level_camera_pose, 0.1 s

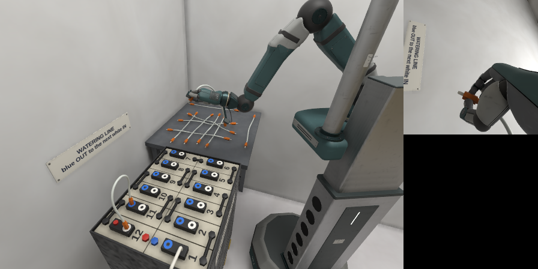R -56 309 780, -79 23 56, -56 -62 -55, 2, tips 18 34 106, 19 56 108, 6 45 62. Base. Camera 1479, 0 54 84, 100 1 0
R486577445421523556444438445002t500500500i500500500m500500500 B500500500

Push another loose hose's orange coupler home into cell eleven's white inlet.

R486577445421523556443438445000t499509494i503486491 B442499512
